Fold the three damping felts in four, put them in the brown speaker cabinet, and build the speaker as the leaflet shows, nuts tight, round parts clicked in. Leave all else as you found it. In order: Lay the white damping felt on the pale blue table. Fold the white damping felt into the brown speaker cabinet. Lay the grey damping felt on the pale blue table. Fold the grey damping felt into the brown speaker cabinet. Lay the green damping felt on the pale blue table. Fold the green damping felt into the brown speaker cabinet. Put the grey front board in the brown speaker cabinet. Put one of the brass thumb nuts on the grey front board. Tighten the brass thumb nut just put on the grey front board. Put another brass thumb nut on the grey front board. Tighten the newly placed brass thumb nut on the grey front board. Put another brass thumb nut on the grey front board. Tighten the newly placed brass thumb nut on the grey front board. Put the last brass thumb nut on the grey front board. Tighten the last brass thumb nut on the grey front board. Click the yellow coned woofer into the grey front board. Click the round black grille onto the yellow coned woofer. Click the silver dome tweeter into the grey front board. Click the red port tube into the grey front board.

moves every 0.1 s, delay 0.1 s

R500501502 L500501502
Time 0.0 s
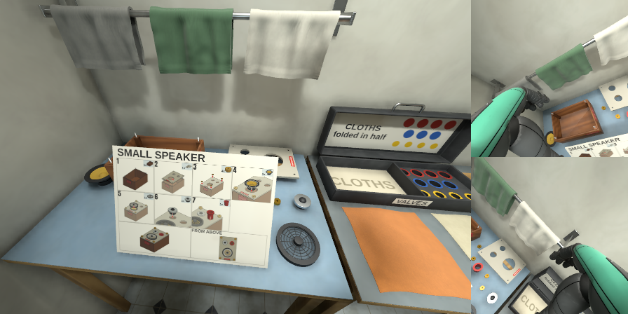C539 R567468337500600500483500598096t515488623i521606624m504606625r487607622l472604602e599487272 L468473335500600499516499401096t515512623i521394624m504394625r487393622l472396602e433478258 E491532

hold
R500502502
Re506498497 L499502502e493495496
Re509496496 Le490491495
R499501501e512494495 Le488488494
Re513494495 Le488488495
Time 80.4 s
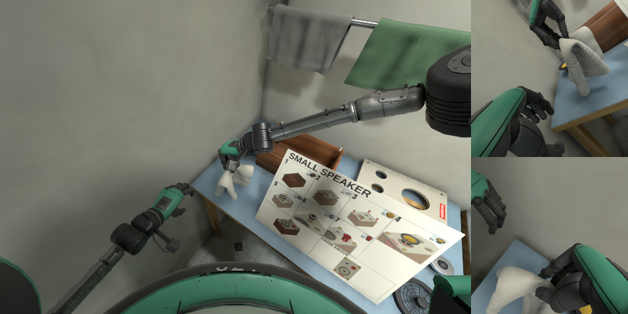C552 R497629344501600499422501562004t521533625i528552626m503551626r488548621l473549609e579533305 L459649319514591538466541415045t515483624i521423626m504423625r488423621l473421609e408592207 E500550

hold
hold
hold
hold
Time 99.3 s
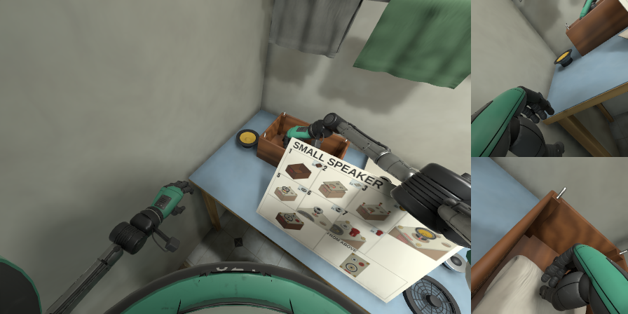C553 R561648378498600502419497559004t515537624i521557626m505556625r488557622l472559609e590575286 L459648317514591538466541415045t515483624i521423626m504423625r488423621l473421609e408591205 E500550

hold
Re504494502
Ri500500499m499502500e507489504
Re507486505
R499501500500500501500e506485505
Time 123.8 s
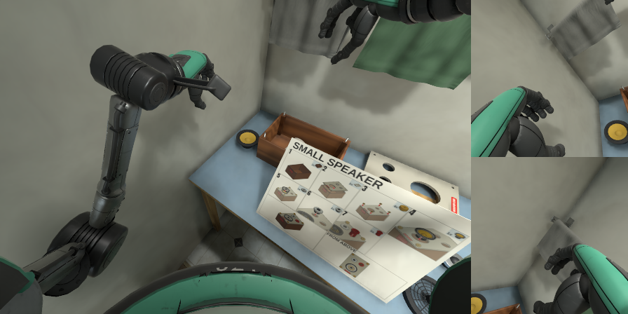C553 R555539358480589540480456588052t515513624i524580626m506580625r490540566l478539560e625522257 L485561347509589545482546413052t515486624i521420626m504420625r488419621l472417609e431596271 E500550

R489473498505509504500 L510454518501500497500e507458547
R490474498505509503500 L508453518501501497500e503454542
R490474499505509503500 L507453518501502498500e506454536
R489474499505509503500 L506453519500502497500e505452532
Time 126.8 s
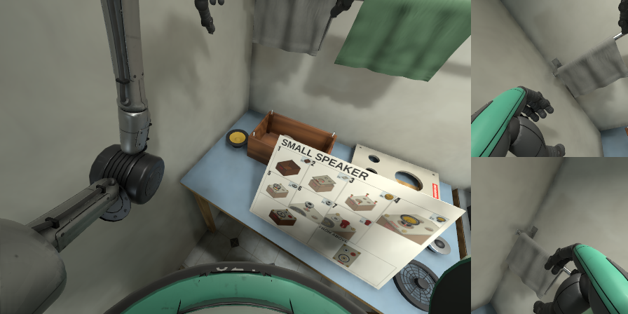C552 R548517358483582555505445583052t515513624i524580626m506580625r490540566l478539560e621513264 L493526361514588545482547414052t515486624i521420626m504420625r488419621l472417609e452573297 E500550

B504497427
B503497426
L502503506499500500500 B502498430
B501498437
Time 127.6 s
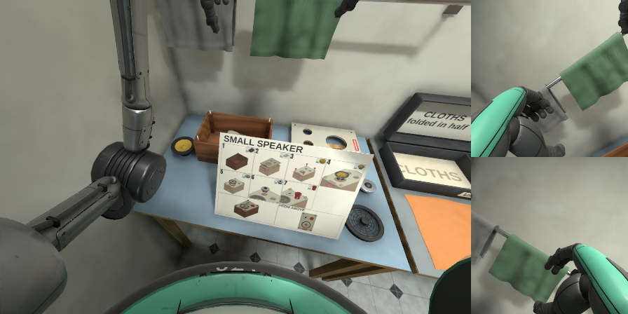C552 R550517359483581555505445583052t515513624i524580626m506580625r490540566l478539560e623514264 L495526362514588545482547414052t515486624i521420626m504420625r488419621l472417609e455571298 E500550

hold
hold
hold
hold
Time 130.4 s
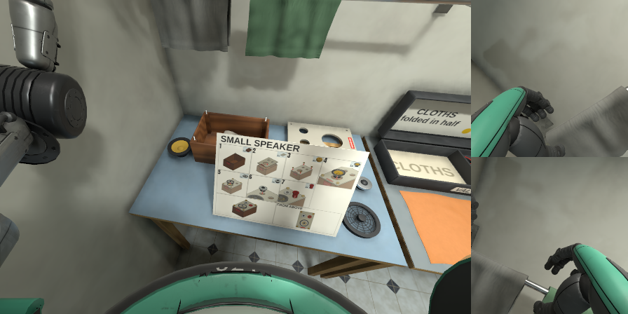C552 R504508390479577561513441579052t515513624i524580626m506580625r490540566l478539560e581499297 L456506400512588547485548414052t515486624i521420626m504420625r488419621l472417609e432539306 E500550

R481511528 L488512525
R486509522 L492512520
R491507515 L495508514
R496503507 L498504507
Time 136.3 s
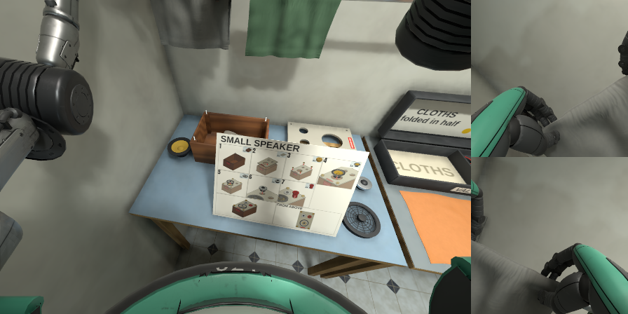C552 R491524413479576562513439578019t515530625i525564626m506563627r490541557l478541552e558510305 L451523420511587548486549414012t515465625i521439626m504438626r488441622l472444610e435539307 E500550

Rl500501499 Lm500507498
Rr500501499
Rr499501499
Rr499502499
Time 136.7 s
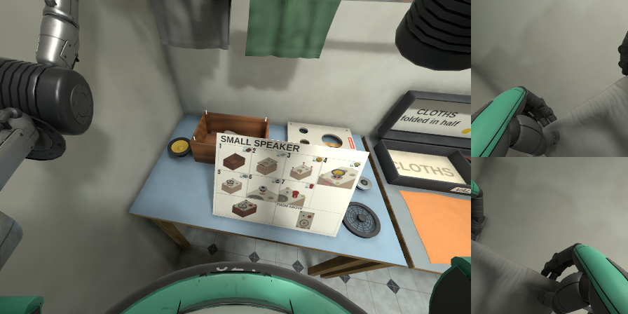C552 R491524413479576562513439578019t515530625i525564626m506563627r490542556l478542551e558510305 L451523420511587548486549414011t515465624i520440626m503439627r488441621l472444610e435539307 E500550

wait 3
R499502501
R499501500 L499505502
L499504502
R499500500 L499504502
R498499499 L499503502
Ll500501500
R498498499 L500503501t501489497i500506498
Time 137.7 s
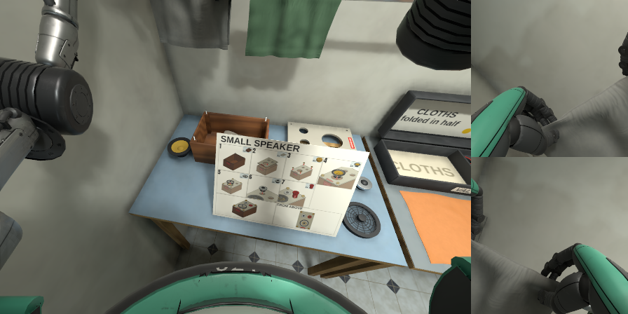C552 R491524413479576562513439578019t515530625i525564626m506563627r490543556l478542551e558510305 L451523419511587548486549414007t515463624i520441626m503440626r488442621l472444610e435539306 E500550

Lm501505498
R498497498 L500503501
L500502501i500507498
R498497498 L500501501m500505498
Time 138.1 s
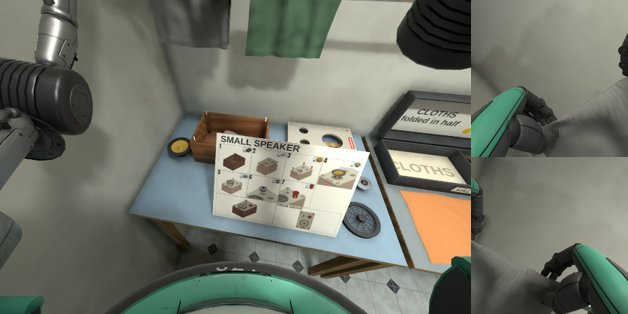C552 R491524413479576562513439579019t515530625i525564626m506563627r490543556l478542551e558510305 L451523419511587548486549414006t515462624i521441625m504441626r488442621l472445610e435539306 E500550

R499497499 L500501501
R499498499 L500501500l501501500
R499499500 Lt501490496
L499500501t501490497
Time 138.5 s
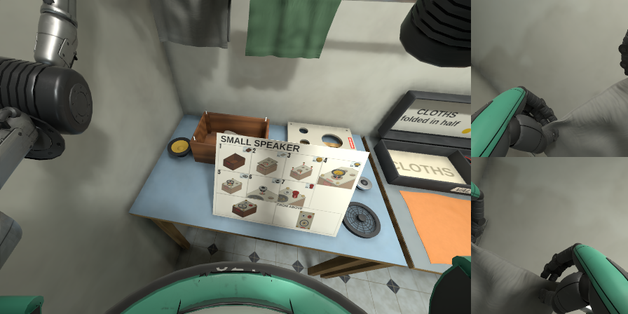C552 R490522412479576562513439578012t515533625i524558625m506562626r490543556l478542551e559509305 L451522419511587547486549414004t515461624i521441626m504442626r488442621l472446610e435539306 E500550

R500501502
R500500501 L499500501
R499500501m500492497 L500500501m500504499
R499500501t500509497 L500499501
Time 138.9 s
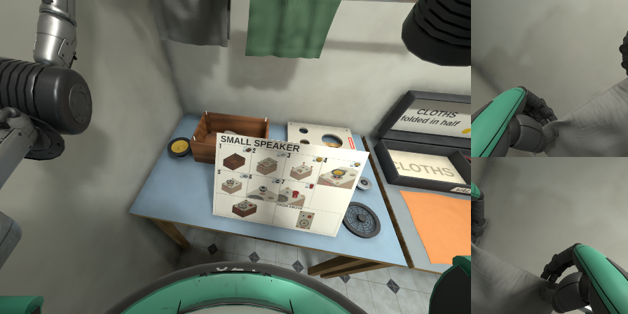C552 R490522412479576562513439578008t516536624i524556624m506561626r490543556l478542551e559509305 L451522418511587547486549414004t515460624i521441626m504442625r488442621l473446610e435539306 E500550

R499500501 L500499501
R500500501 L500500501i500508497m501505498l500501500
R500500501 L499500501
L500500501
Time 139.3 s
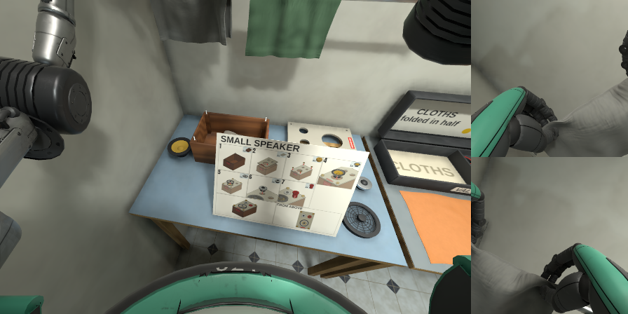C552 R490521411479576562513439578005t516538623i523556624m506559625r490543556l478542551e559509305 L451521418511587547486549414003t515460624i521441626m504443626r488442621l473447610e435538306 E500550

R500500502 L500499501
R500500501i499497500
R499499501 L500499501
R499499501
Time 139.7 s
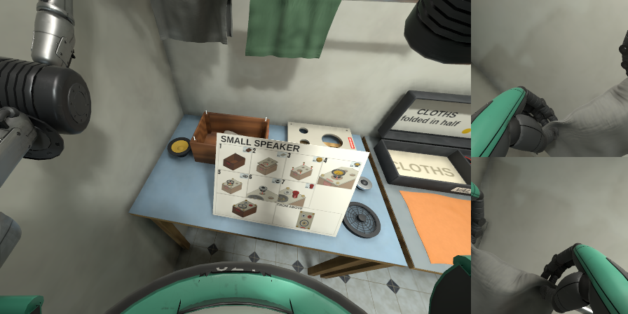C552 R490521411479576562513439578004t516538623i523556624m506557624r490543556l478542551e559508304 L451521417511587547486549414003t515460624i522442626m504443626r488442621l473447610e435538306 E500550

Rt501508498m500495499 L500499501
R500500501i500497499
hold
Rt501509497i500496499m499495498
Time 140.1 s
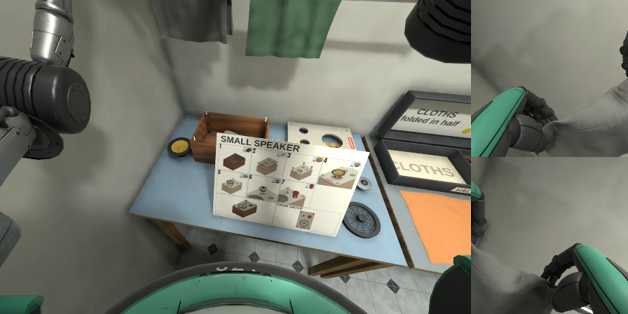C552 R490520411479576562513439578004t516538623i523556625m506556625r490543556l478542551e559508304 L451520417511587547486548414003t515460624i522442626m504443626r488442621l473447610e435538306 E500550

Rt500510497
hold
hold
Ri499495499m500494498
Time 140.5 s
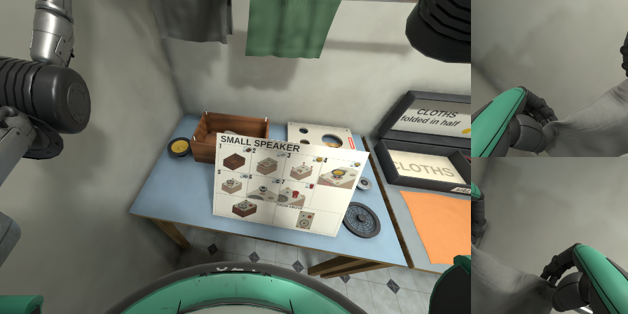C552 R490520411479576562513439578003t516538624i524556625m506556625r490543556l478542551e559508304 L451520417511587547486548414003t515460624i522442626m504443626r488442621l473447610e435538306 E500550

hold
Ri499495498
Rt501511496m500494497
hold
R500499501t501519493i498491497m499490495r500500501 L500499501t502482493i499512496m500506497r500501500
R500496500t503526488i497487495m499486493 L500496500t503475488i498516494m500509496r500502499
R500491498t503527488 L499491498t503474488
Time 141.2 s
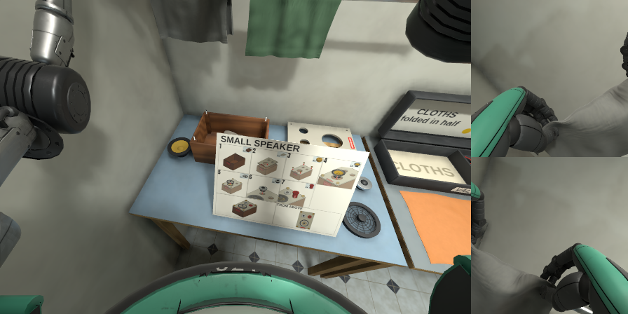C552 R490520411479576562513439578003t516538624i524555625m506556625r490543556l478542551e559508304 L451520417511587547486548414002t516460624i522442626m504443626r488442621l473447610e435538306 E500550

R500486496 L499486496
R500482494499501501500r500500499 L500482494i500516493
R500481493t502527488 L500480493i500517493m501509496
R501480493 L500480493
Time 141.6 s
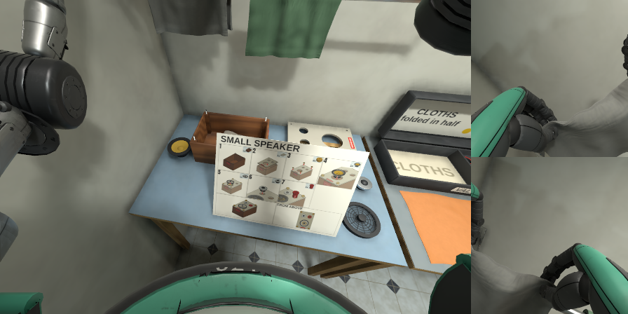C552 R490514408479576562513440579002t516538624i523554625m508556626r490543556l478542551e560506303 L451514415511587547486549414001t515459624i521442626m504443626r488444620l473447610e435535306 E500550

R501480494i497487494e503487494 L499479494
R502481494m497485492e504486493 L501481493
R502482492 L502482491
R505486488 L505486488
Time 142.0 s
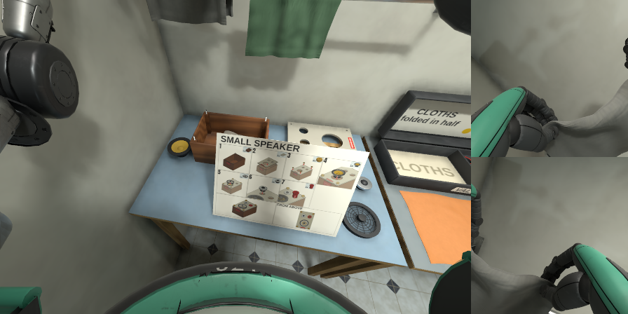C552 R490506405479576562514440579002t516538624i522555625m508556626r490543556l478542551e560501301 L451506411511587547486549414001t516459624i522442626m504443626r488444620l473447610e435531306 E500550

R509490483 L509490484
R513494480 L513495481500501501500
R515495479 L515496479
R515497479 L516497478
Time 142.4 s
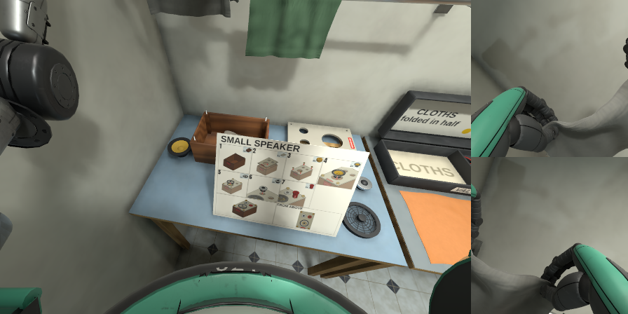C552 R494501398479576562514440579002t515539624i522555625m507556626r490543556l478542551e567498299 L454501405511587548486549414001t516459624i522442626m504443626r488444620l473447610e434533306 E500550

R515497478e526491488 L515497478
R514498478e525491487 L515498479
R515500478 L516500479
R517505479499500499500 L519504481499501500500
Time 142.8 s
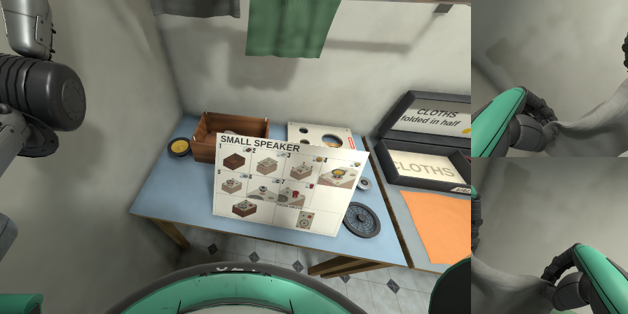C552 R500499388479576562514440579002t515539624i522555625m507556626r490543556l478542551e578495295 L460499395511587548485549414001t516459624i522442626m504443626r488444620l473447610e434537306 E500550

R520511481498501499500 L521512484498502500500
R523517482498501499500 L523518487498503500500
R524522483498501499500 L525523488498503500500
R525525483498501498500e528505486 L525524489498503500500e497517497
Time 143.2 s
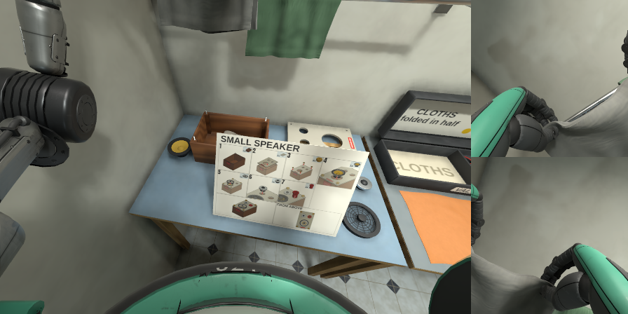C552 R508502379480577561514440579002t515538624i522555625m507556626r490543556l478542551e589496291 L469503387512588546483548414001t516459624i522442626m504443626r488444620l473447610e435543306 E500550

R524525482497501498500e526505485 L525525489498503500500e492513496
R524524481497501498500e526506485 L524525489498503501500e495514496
R524524482498502498500 L526525488498504501500e502516497
R525524482498502498500 L526525488498504500500
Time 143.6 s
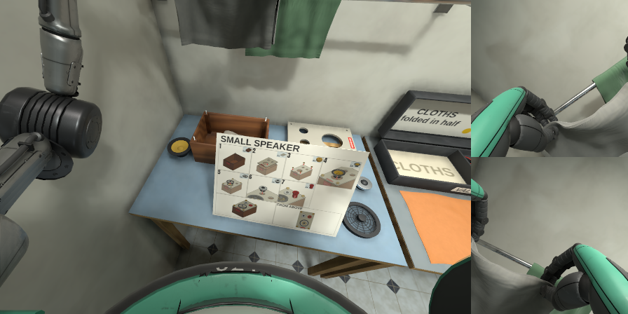C552 R518512371483579559514442580002t515538624i522555625m507556626r490543556l478542551e600499286 L479512382513589544480546414001t516459624i522442626m504443626r488444620l473447610e434550305 E500550

R525525483498501498500 L526525489498504500500
R524524483498501498500 L525523489498503500500e500511496
R523523484498501498500 L524523489498503500500e494507496
R518518486498501499500 L519519491498503500500e495505497
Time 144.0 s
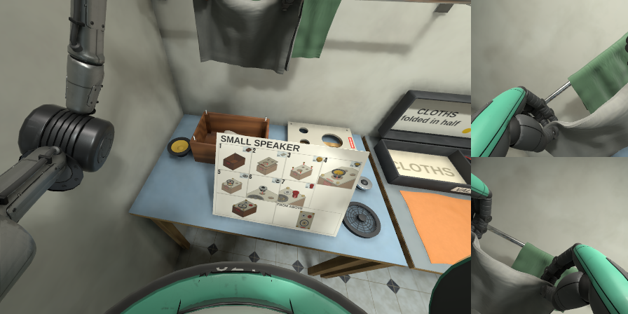C552 R528521364486580559514443581002t515538624i522554625m507556626r490543556l478542551e610504280 L488521377515590542476544414001t516459624i522442626m504443626r488444620l473447610e436556303 E500550

R513514490498501499500 L513515494
R507508496 L507508498499501500500
hold
R500502502
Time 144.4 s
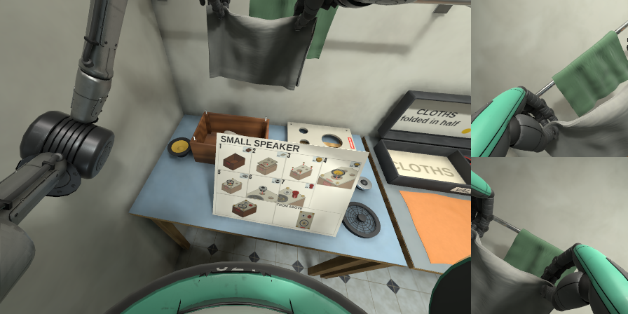C552 R535528359488581557514444582002t515538624i522554625m507555626r490543556l478542551e615508276 L496528373516590540473543414001t516459624i522442626m504444626r488444620l473447610e435559302 E500550

hold
hold
hold
hold
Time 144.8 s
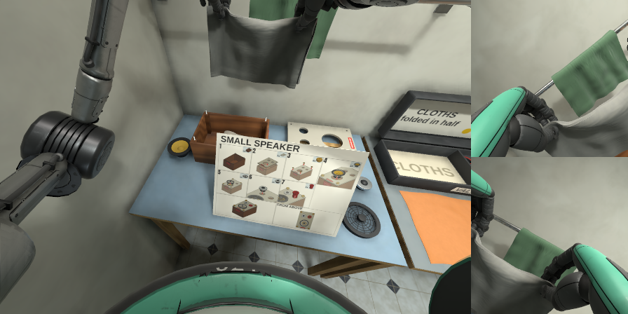C552 R535528359488581557514445582002t515538624i522554625m507555626r490543556l478542551e615508276 L496528373516591539473542414001t516459624i522442626m504444626r488444620l473447610e435559302 E500550

R500500501 L501500500
hold
L500501501
R500501501
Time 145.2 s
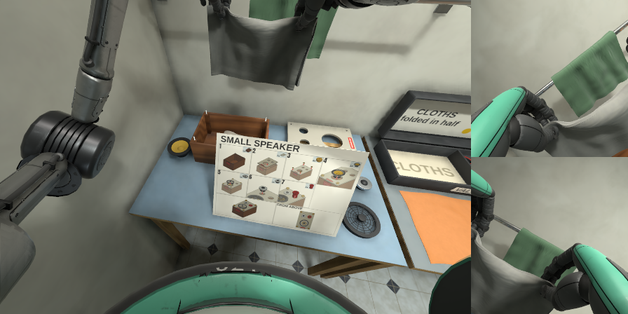C552 R535528359488581557514445582002t515538624i522554625m507555626r490543556l478542551e615508275 L496528373516591539473542414001t516459624i522442626m504444626r488444620l473447610e435559302 E500550

hold
hold
hold
R500501501
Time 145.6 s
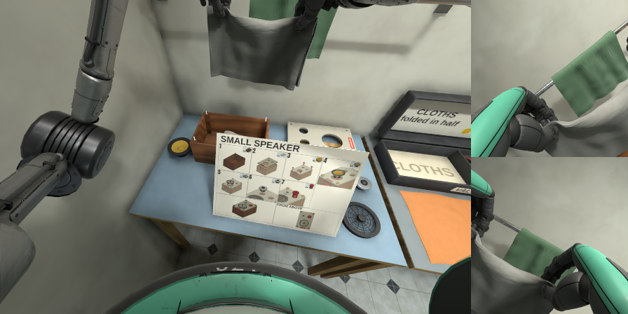C552 R535528359488581557514445582002t515538624i522554625m507555626r490543556l478542551e615508275 L496528373516591539473542414001t516459624i522442626m504444626r488444620l473447610e435559302 E500550

hold
hold
hold
hold
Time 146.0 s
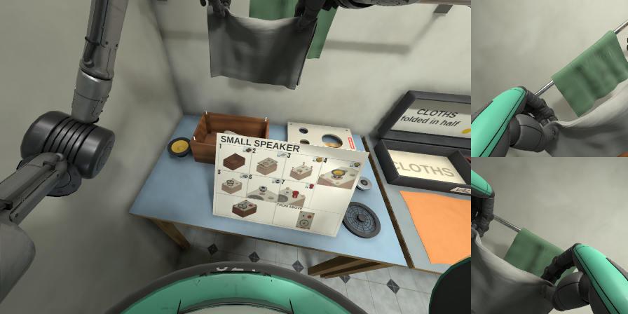C552 R535528358488581557514445582002t515538624i522554625m507555626r490543556l478542551e615508275 L496528373516591539473542414001t516459624i522442626m504444626r488444620l473447610e435559302 E500550

hold
hold
hold
hold
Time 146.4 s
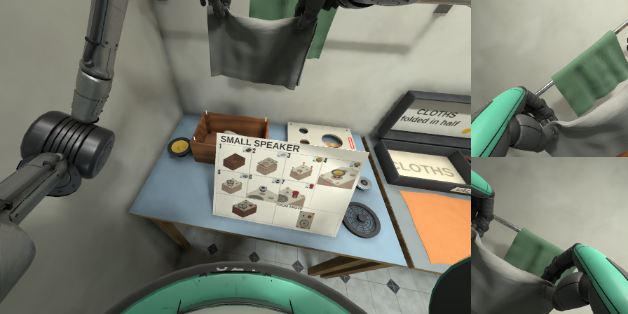C552 R535528358488581557514445582002t515538624i522554625m507555626r490543556l478542551e615508275 L496528373516591539473542414001t516459624i522442626m504444626r488444620l473447610e435559302 E500550

hold
hold
hold
hold
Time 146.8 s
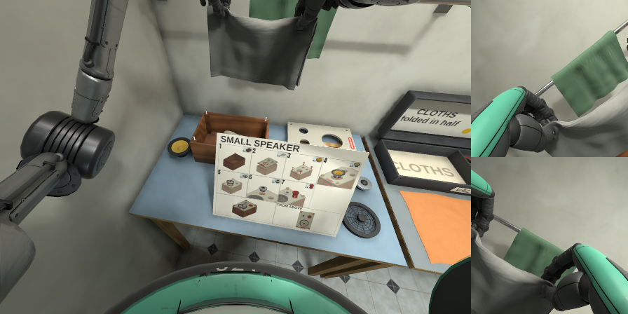C552 R535528358488581557514445582002t515538624i522554625m507555626r490543556l478542551e615508275 L496528373516591539473542414001t516459624i522442626m504444626r488444620l473447610e435559302 E500550

hold
hold
hold
hold
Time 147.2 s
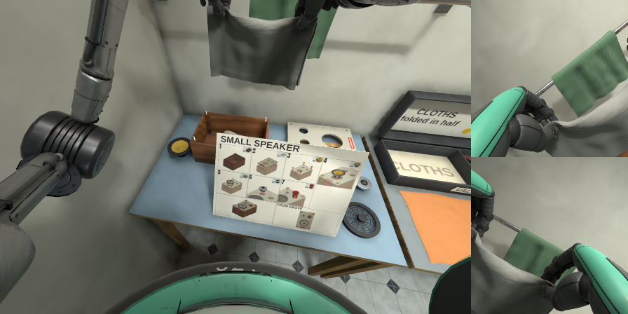C552 R535528358488581557514445582002t515538624i522554625m507555626r490543556l478542551e615508275 L496528373516591539473542414001t516459624i522442626m504444626r488444620l473447610e435559302 E500550

hold
hold
Le509506500
Le521513499
L501501501e530516497
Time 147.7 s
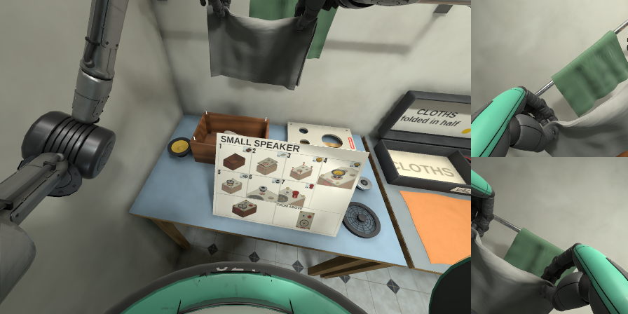C552 R535528358488581557514445582002t515538624i522554625m507555626r490543556l478542551e615508275 L496528373516591539473542414001t516459624i522442626m504444626r488444620l473447610e436559302 E500550

Le533515496
Le535513495
Le530511495
L499501502
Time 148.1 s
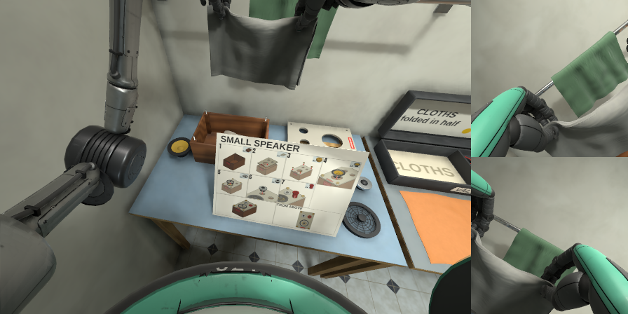C552 R535528358488581557514445582002t515538624i522554625m507555626r490543556l478542551e615508275 L496528373516591539473542414001t516459624i522442626m504444626r488444620l473447610e449565301 E500550

L499501502
hold
hold
hold
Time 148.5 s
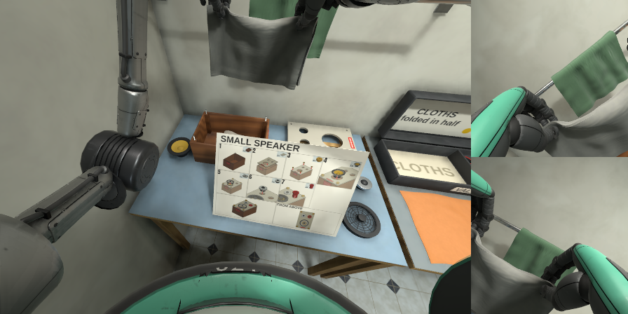C552 R535528358488581557514445582002t515538624i522554625m507555626r490543556l478542551e615508275 L496528373516591539473542414001t516459624i522442626m504444626r488444620l473447610e453566300 E500550

hold
B500500506
B499500519
B498499536
B497499551
